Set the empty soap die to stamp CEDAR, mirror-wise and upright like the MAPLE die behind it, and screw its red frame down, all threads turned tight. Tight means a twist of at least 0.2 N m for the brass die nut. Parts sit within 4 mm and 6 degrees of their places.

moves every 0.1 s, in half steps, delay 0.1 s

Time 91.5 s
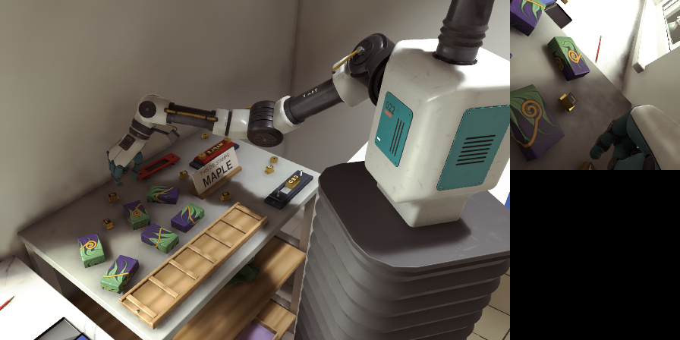C535 R414677484486598512435500424019t515523625i515571625m506544574r490540566l478538559e514627483

R447552496506548505500
R478544495505528504500
R494522498505514504500
R501504498
hold
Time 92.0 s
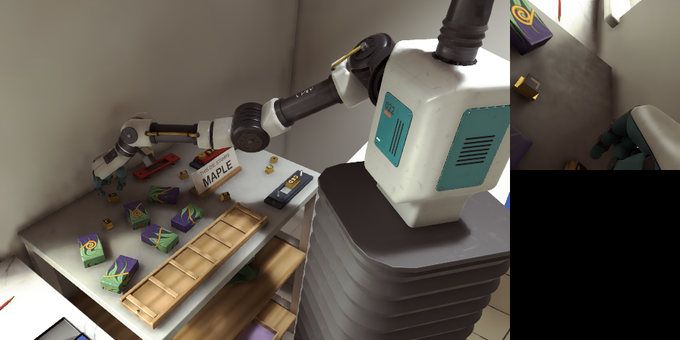C535 R403686484488598518416500446019t515523625i515571625m506544574r490540566l478538559e504622470

hold
hold
hold
R507494495
hold
hold
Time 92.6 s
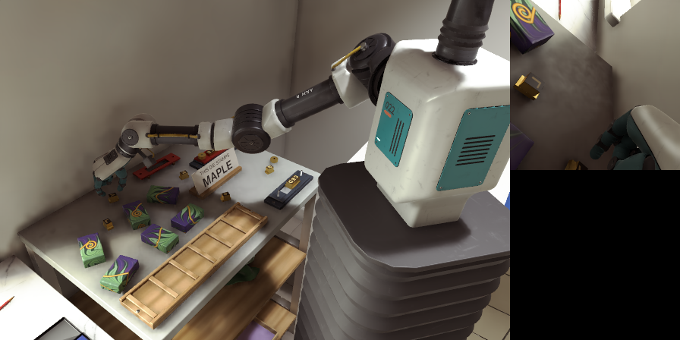C535 R404686483488597519416500446019t515523625i515571625m506544574r490540566l478538559e504623469

R504494498
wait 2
R504502498
R504510498498498499500
R504516498
R504516498500500500500
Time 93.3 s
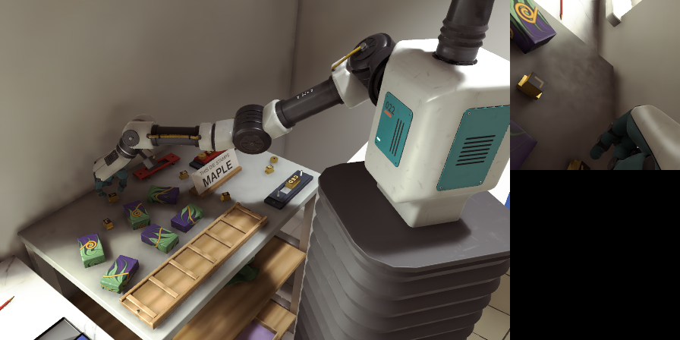C535 R404687483488597519416500446019t515523625i515571625m506544574r490540566l478538559e504623469

R504510498
hold
hold
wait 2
R504496498
Rt500512500i500490501
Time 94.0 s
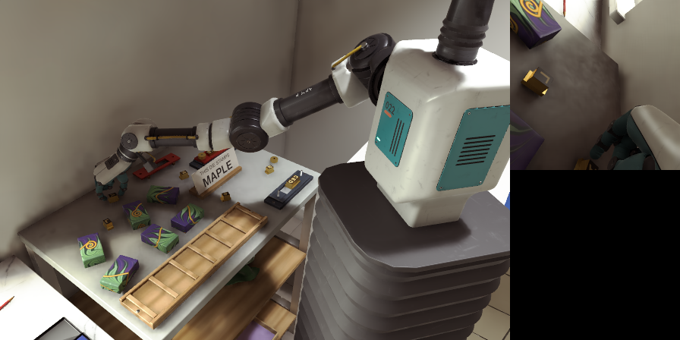C535 R404690483488598519416500446019t515523625i515571625m506544574r490540566l478538559e503621468

hold
Rt500506499i500490500
Rt500502499i500497499
Rt501508497i501491497m500500499r500500499l501501500
Rt501516495i502486495m500500497r500500497l501501498
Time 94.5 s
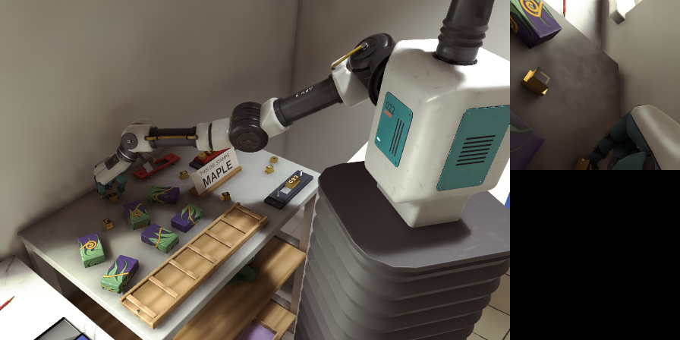C535 R404690483488598519416500446009t515530625i515563626m507544574r490540566l478538559e503621468

Rt502519494i503483494
Rm500500497r500500497l501500497
R507482498500496500500m500500497r500500497
R508460499500492500500m500500497r500500497l500500498
R524448499500482500500m500500497r500500497l500500498
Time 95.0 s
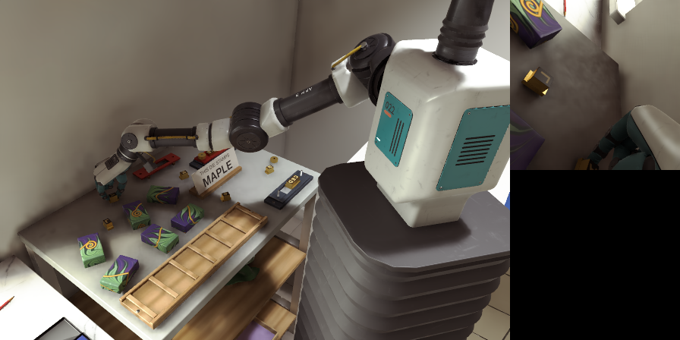C535 R404690483488598519416500445006t515532624i516562626m507544570r490540562l479539556e503621469

R551452494500468500500
R579464491500454500500m500500497r500501497l500501498
R604470488500444500500
R624472486500438500500m500500497l500501498
R636474483498438499500m500500497r499501498
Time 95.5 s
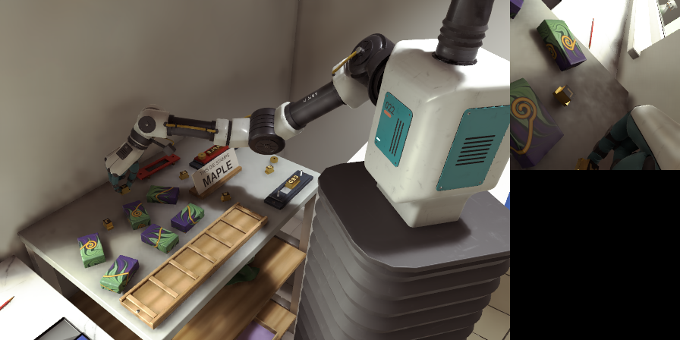C535 R416680482483597515434500424007t515532624i516562626m507544566r491541558l479540553e517631481

R640474481498436499500
R643478481498434499500
R642482482498434499500m500501500r500502499l500501499
R640488484498434499500
R636492483500432497500
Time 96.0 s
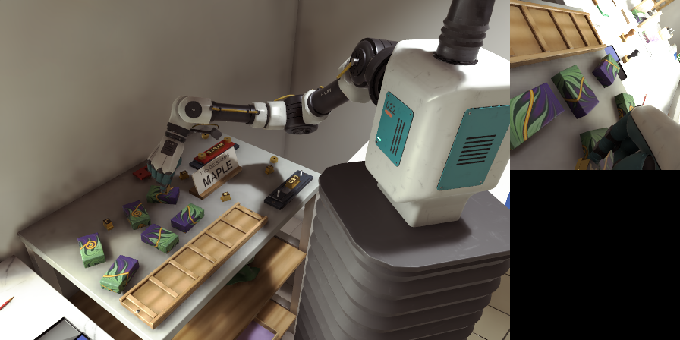C535 R448676478477597505480501402007t515532624i516562626m507544563r490542556l478541551e540628506

R611500486500438497500
R577506490497446498500
R541506494497466498500
R515502497498484499500
hold
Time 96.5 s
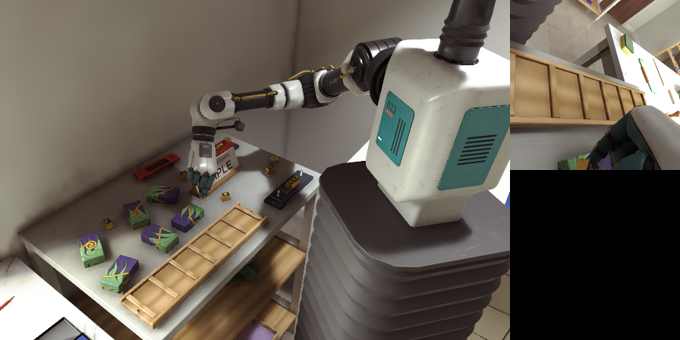C535 R471676475478597494526500403007t515532624i516562626m507545563r490543556l478542551e548617518

hold
hold
hold
R498498499
R497498500
hold
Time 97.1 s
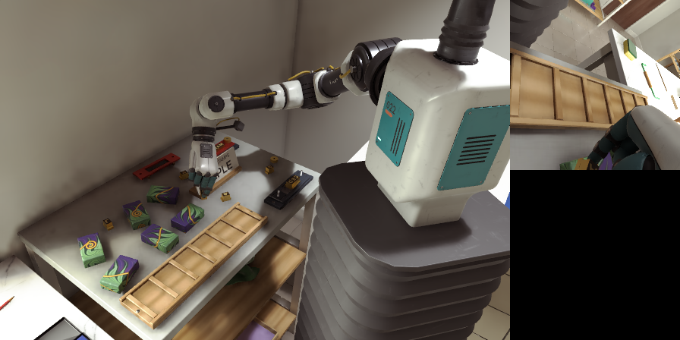C535 R471676475479597494527500404007t515532624i516562626m507545563r490543556l478542551e548618518

hold
hold
B497500496
B485501484
B469502467
B455503453
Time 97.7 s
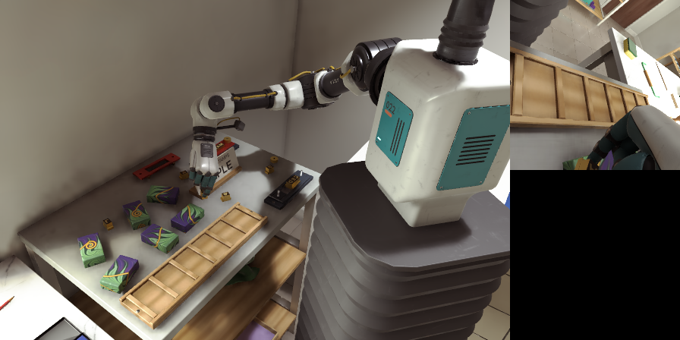C535 R473677477479598494526500403007t515532624i516562626m507545563r490543556l478542551e551618519

B450504447
B453504452
B466502466
B484501483
R477504494
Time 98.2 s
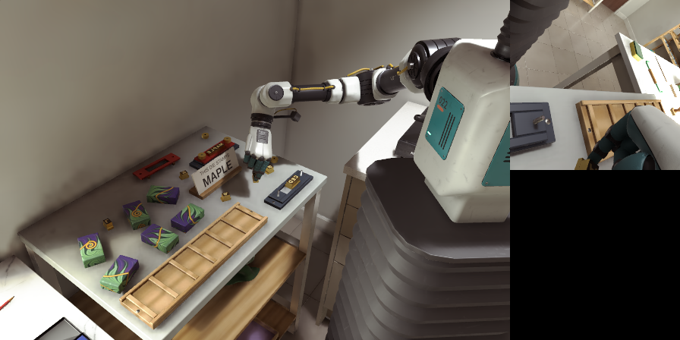C535 R511676496477597498510500401007t515532624i516562626m507545563r490543556l478542551e591618525

hold
hold
hold
hold
hold
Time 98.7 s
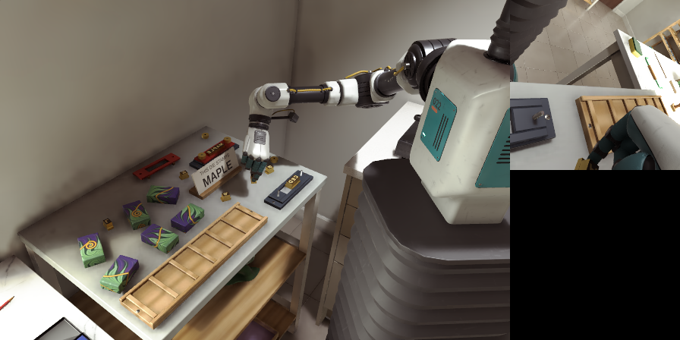C535 R507677496478598498510500400007t515532624i516562626m507545563r490543556l478542551e592618525

hold
hold
hold
hold
hold
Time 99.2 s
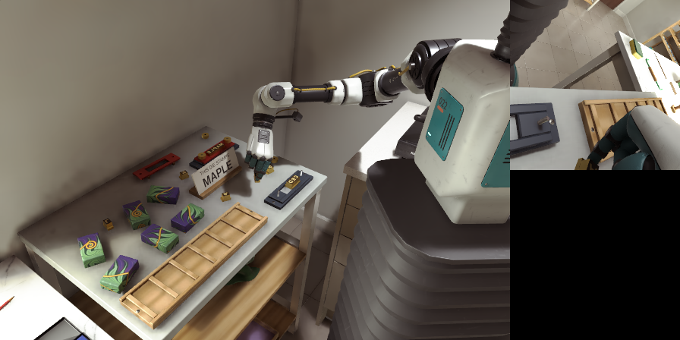C535 R509676496478597498510500400007t515532624i516562626m507545563r490543556l478542551e592618525

R513494500500484500500
R524494501500468500500
R542492505500452500500
R556494506500444500500
R569492509500438500500
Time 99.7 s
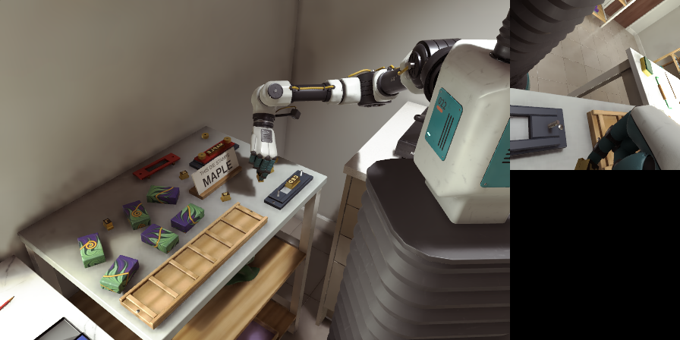C535 R513676497478597494527500404007t515532624i516562626m507545563r490543556l478542551e592618525

R573494507501436498500
R572496509501436498500
R563502507501438498500
R545516505500450500500
R526526500500466500500
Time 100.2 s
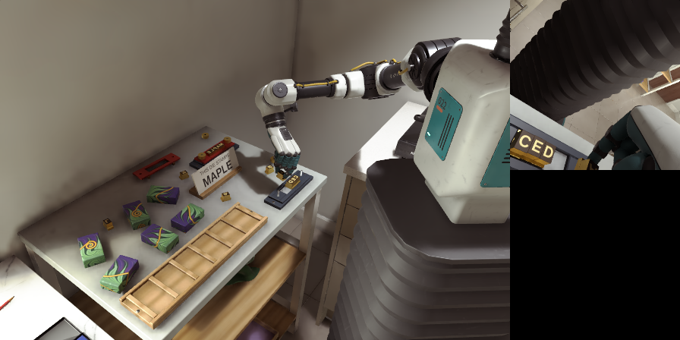C535 R529676499484597485570500429007t515532624i516562626m507545563r490543556l478542551e594613528

R511522499501482498500
hold
hold
R500498497
hold
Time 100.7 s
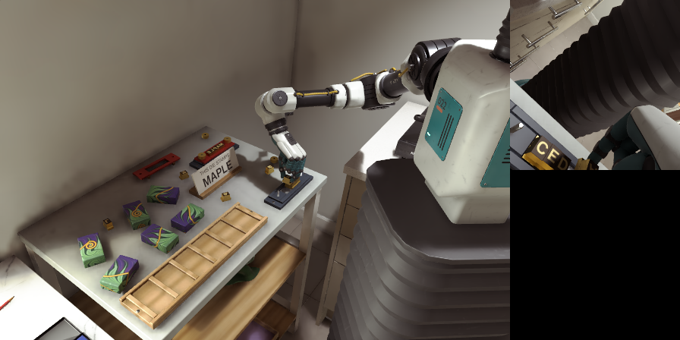C535 R533680499487598482581500442007t515532624i516562626m507545563r490543556l478542551e594620524

hold
R498500499498502499500
R498504499497502498500
R500506500497502498500
R501506498498502496500
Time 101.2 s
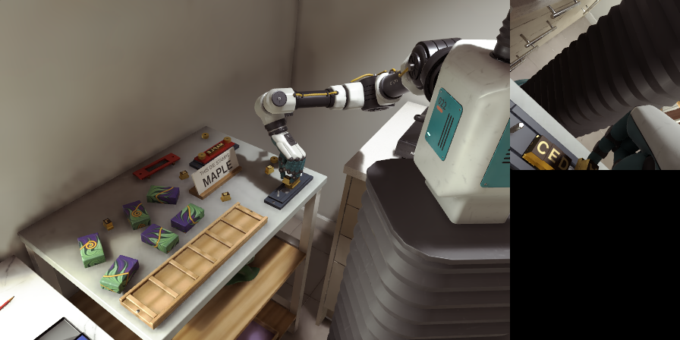C535 R533680499488597481581499441007t515532624i516562626m507545563r490543556l478542551e594621523

R501506498
R500508497
R500508500
R500508500
R501508498
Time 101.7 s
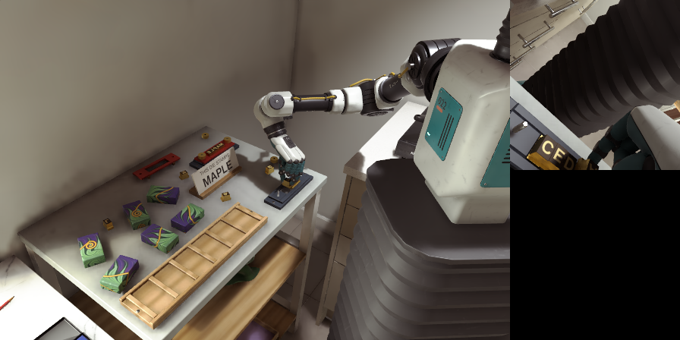C535 R533683499489597480580497440007t515532624i516562626m507545563r490543556l478542551e593623521

R501508498
R501508498
R502508501
R502508501
R502508501
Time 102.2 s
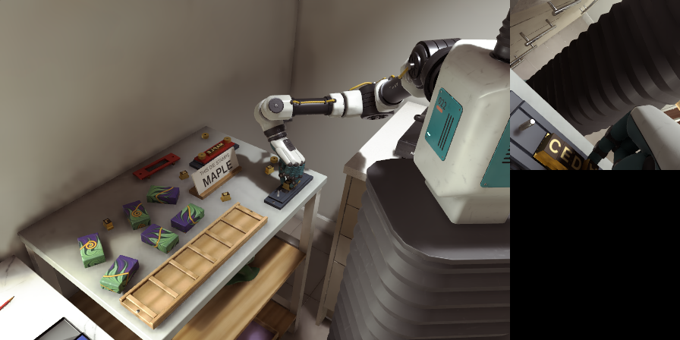C535 R533686500489597481580497440007t515532624i516562626m507545563r490543556l478542551e594625520

R501508498
R501506498
R501496498t503517495i503483494
hold
hold
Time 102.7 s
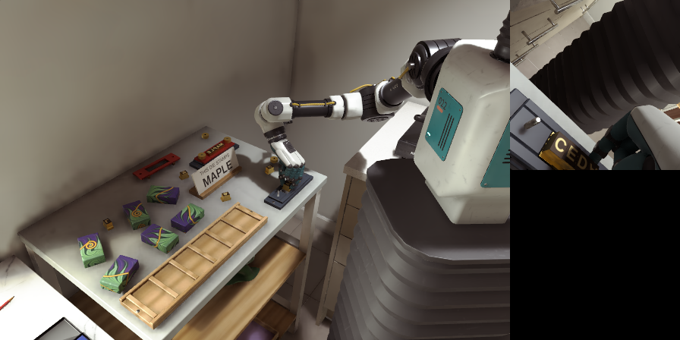C535 R533687500489597481580497440007t515532624i516562626m507545563r490543556l478542551e594626519

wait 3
Rt503516495i502483494
Rt501508498i500492498
Rt500499500i500501500
R501498498t500498500i500502500
R501498498t501496500i501504500
Rt500492500i500508500m500499503r500498502l500499502
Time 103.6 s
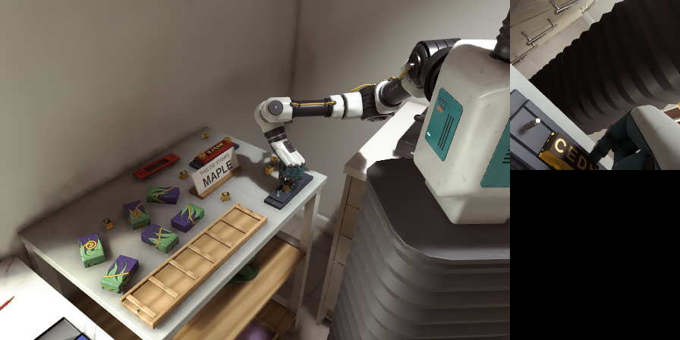C535 R533687500489597481580497440010t515530624i516564626m507545563r490543556l478542551e594626519

Rt501491500i500507500m500499506r500499504l500499503
Rt500492500i499503500r500497505l501497504
Rt500497500m499500506r500499506l501499505
R497478498500504500500t500501500m499500505
R496448499502512501500m500499504r500500504l500500503
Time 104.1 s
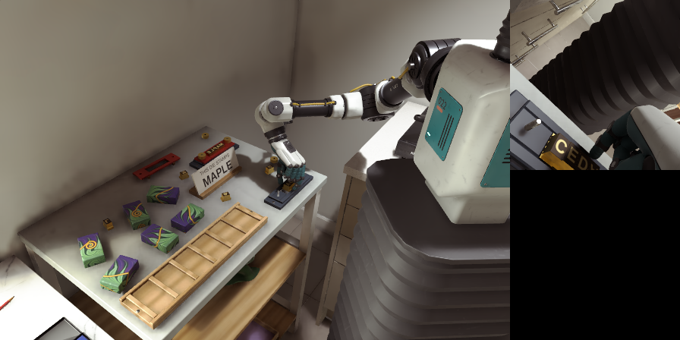C535 R534687500489597481580497440022t515521624i515571626m507544569r490540561l479539555e594626519

R475428503502528501500m500500502
R447428506500550500500m500500502r500500502l500500502
R414440511499566502500
R392452517499572502500
R377462517500574503500
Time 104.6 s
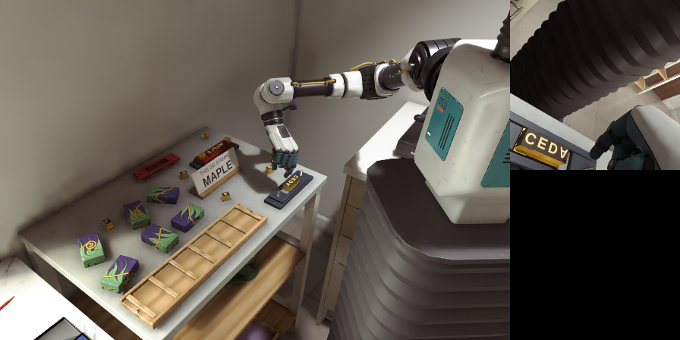C535 R525674502484598485560498420020t515522624i515571626m506543574r490540566l478539559e592613528

R370472517502574501500
R367480520502574501500
R364488520502574501500
R364496520502574501500
R363502519502574501500
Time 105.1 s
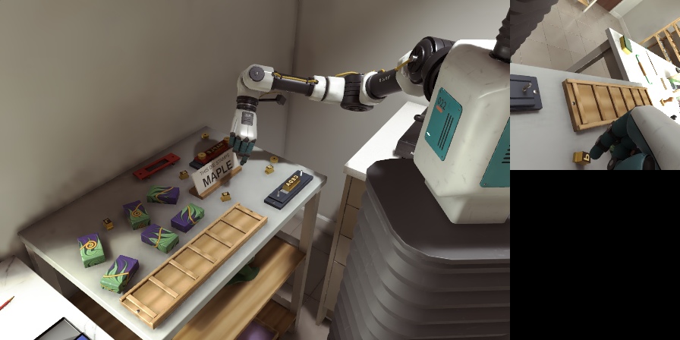C535 R494668507478598497504498400020t515522624i515571626m506543574r490540566l478539559e578621520

R368510518504574501500
R371518518504574501500
R381532515504574501500
R392548514503572500500
R420564508503562500500
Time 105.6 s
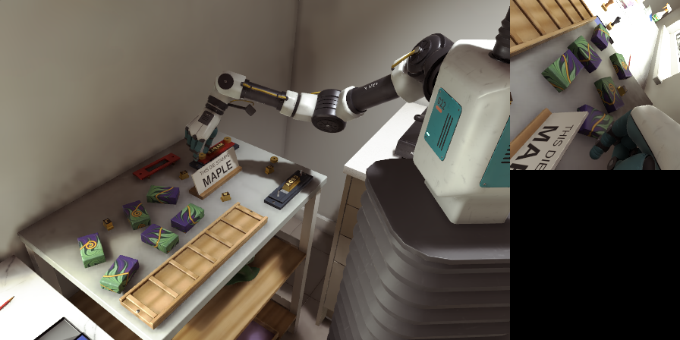C535 R463672513481598511446499416020t515522624i515571626m506543574r490540566l478539559e557626502

R451576504504546501500
R480564499504528501500
R497536498
hold
hold
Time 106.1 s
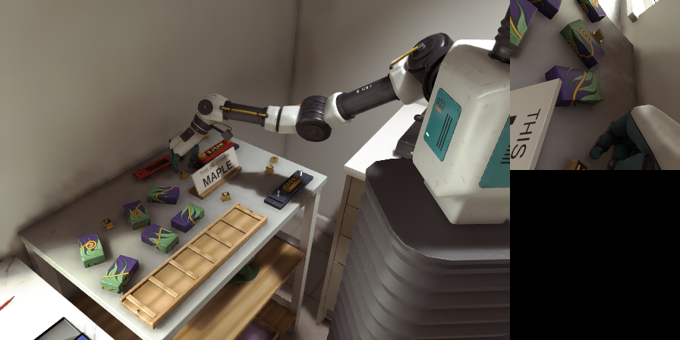C535 R451686515487598517421500439020t515522624i515571626m506543574r490540566l478539559e547626491

hold
hold
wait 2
R505494497
hold
hold
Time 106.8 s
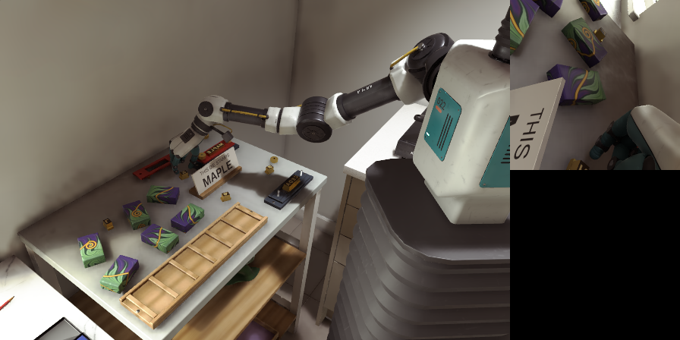C535 R452686515487598518421501438020t515522624i515571626m506543574r490540566l478539559e547626491

hold
R501498498
R500502497
R500510497500500503500
R501514496
R502518497
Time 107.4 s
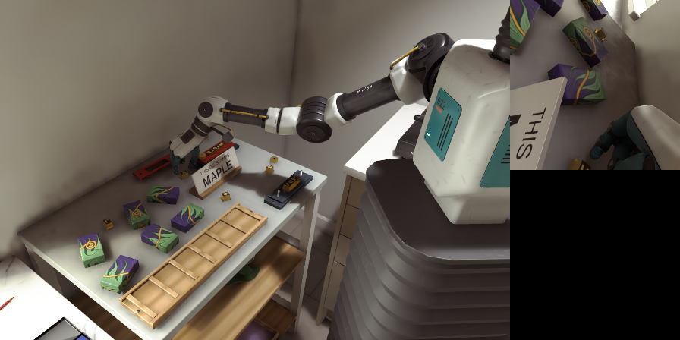C535 R451687515486597518421500438020t515522624i515571626m506543574r490540566l478539559e547626490

R502510497
R502502497
hold
hold
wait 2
Rt500506500i500492499
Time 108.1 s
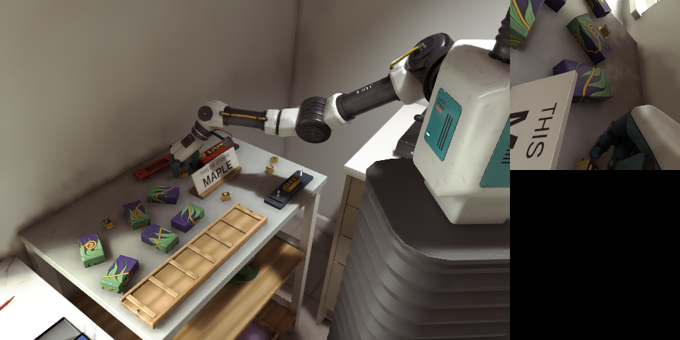C535 R451690515486597518421500438020t515522624i515571626m506543574r490540566l478539559e546626489

Rt500512500i500488500
Rt500511500i500494500
Rt500504500i501494500
Rt500502499i501494498m500500499
Rt501508497i502487496m500500497r500500498l501500498
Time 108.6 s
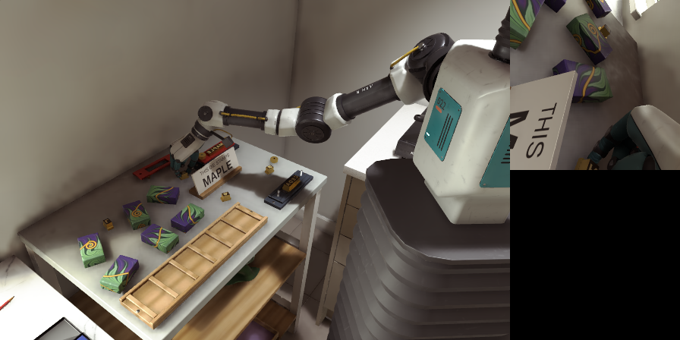C535 R451690514486597518421500438008t515530625i515563626m506544574r490540566l478539559e546626489

Rt502516494i503482493r500500497
Rt502518494m500500497r500500497l501500497
R504490498m500500497r500500497
R505460497500494500500m500500497r500500497l500500498
R512426497500486500500m500500497r500500497l500500498
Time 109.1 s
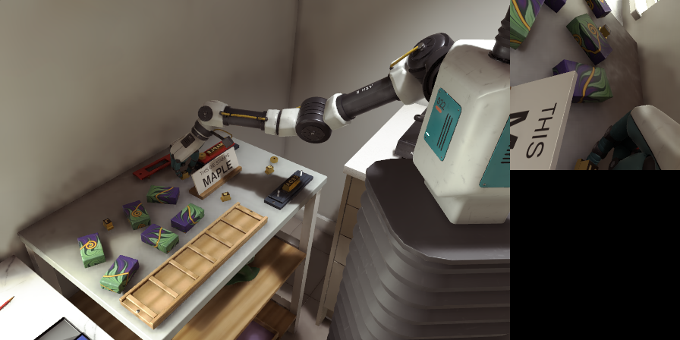C535 R451690514486597518421500438007t515530624i516561625m506544570r490540562l479540556e546626490

R535398492500466500500m500500497r500500497l500501498
R567392487500446500500
R596404479500432500500m500500497r500501497l500501498
R614422475500426500500
R626444473498424499500m500500497l500501498
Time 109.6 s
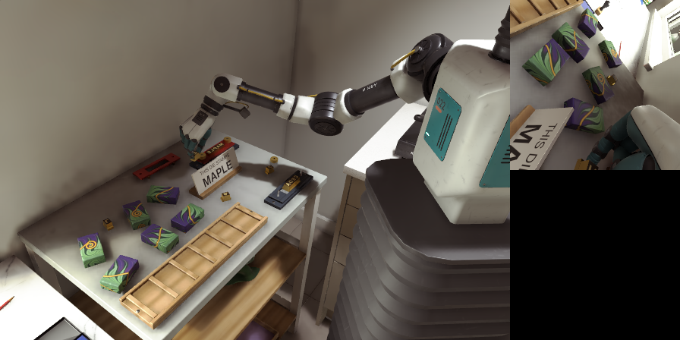C535 R464669512480597512448500414007t515530624i516561625m506544566r490541558l479541553e557627501

R633458470498422499500m500501498r499501499
R636472470498422499500
R637482468498424499500
R636494470500424497500t503518495r500502499l500500499
R636502470500424497500
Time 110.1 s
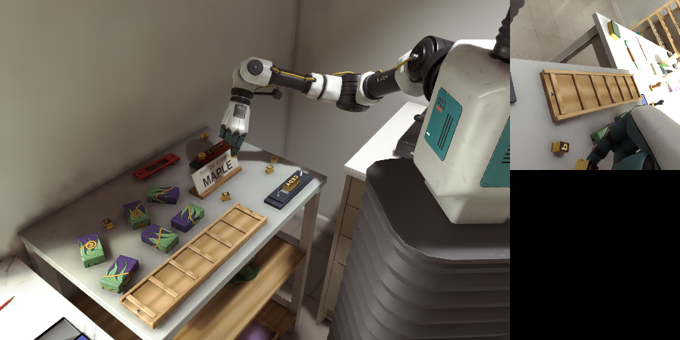C535 R494661505476597499507501400007t515530624i516561625m506545563r490542557l478542552e577619520

R630514471498424499500
R626524470497424498500
R616542472497424498500
R601556475500426497500
R568572485498442499500
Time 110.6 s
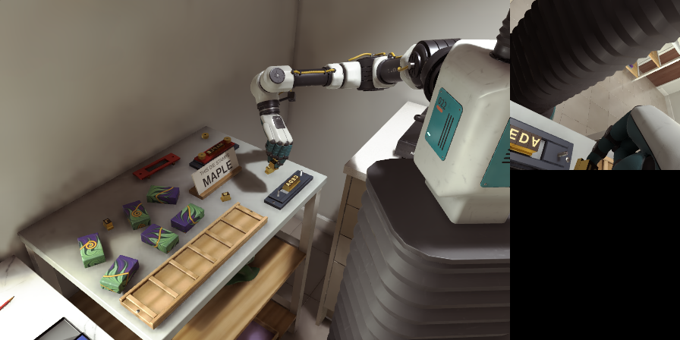C535 R524667498482597486564501423007t516531624i516561625m506545563r490543556l478542551e591608530

R539576490500458500500
R517554495500478497500
R505524497501490498500
hold
hold
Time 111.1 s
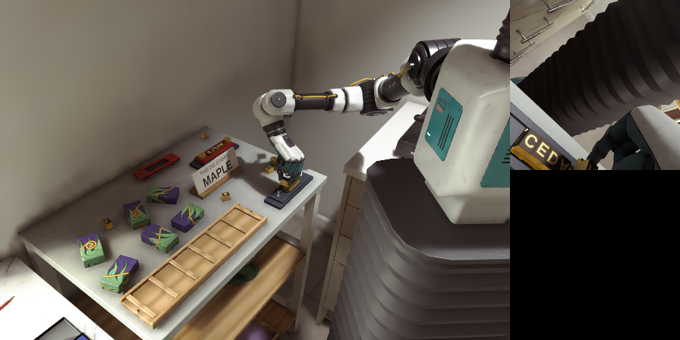C535 R531680496486597481581500441007t516531624i516561625m506545563r490543556l478542551e593623521

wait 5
R498498496
R498500496
R497502495498502499500
R498504496497504500500
R498506496
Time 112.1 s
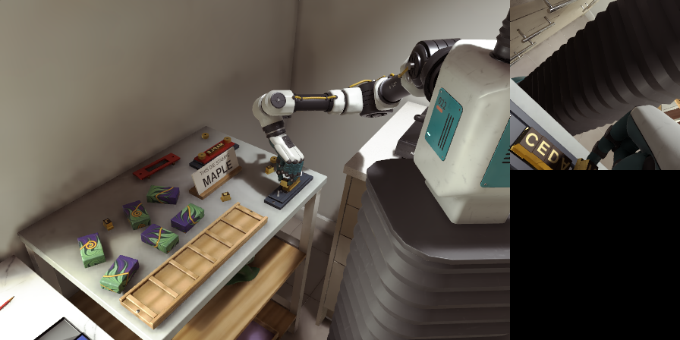C535 R531680496487597481581500441007t516531624i516561625m506545563r490543556l478542551e593624520

R500508500
R501508498
R500508500
R501508498
R501506498
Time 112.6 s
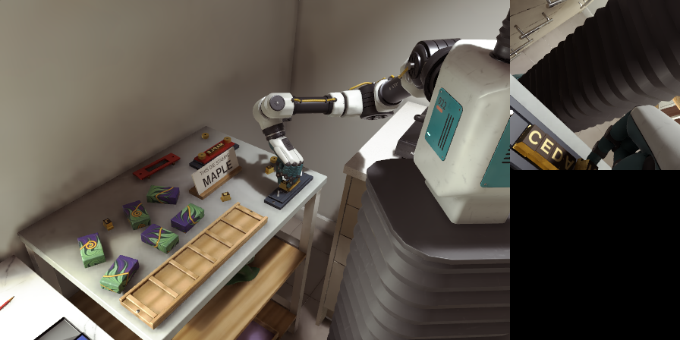C535 R531683496486597480580499440007t516531624i516561625m506545563r490543556l478542551e593625519

R501506498
R500506500
R500508500
R501506498
R500506497
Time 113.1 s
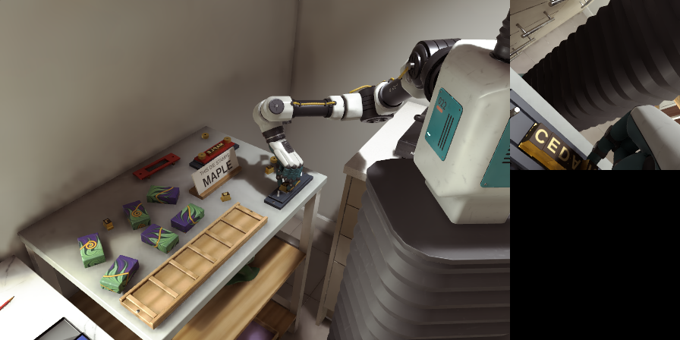C535 R531685496486597480580499440007t516531624i516561625m506545563r490543556l478542551e593627518

R500506497
R500506497
R501504498
R501502498
R501496498t504517494
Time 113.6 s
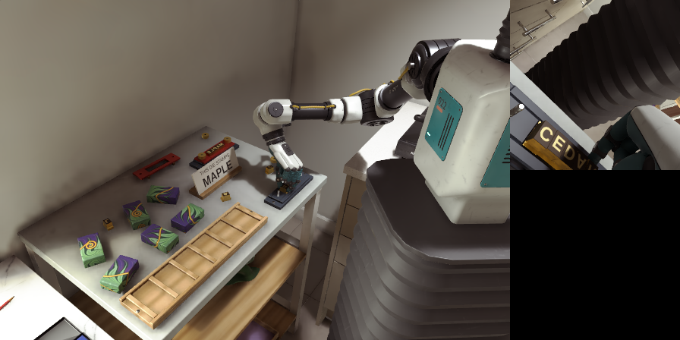C535 R531687496486597480580499440007t516531624i516561625m506545563r490543556l478542551e593629517

hold
hold
R498498499
hold
Rt501517495
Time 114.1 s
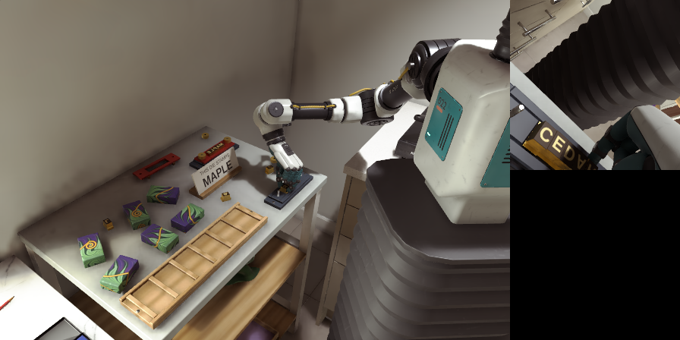C535 R531687496486597480580499440007t518531624i516561625m506545563r490543556l478542551e593628517

Rt500512497i501488497
Rt500503499i500496499
Rt500499500i500501500
Rt500497500i500503500
Rt500495500i500506500m500500501
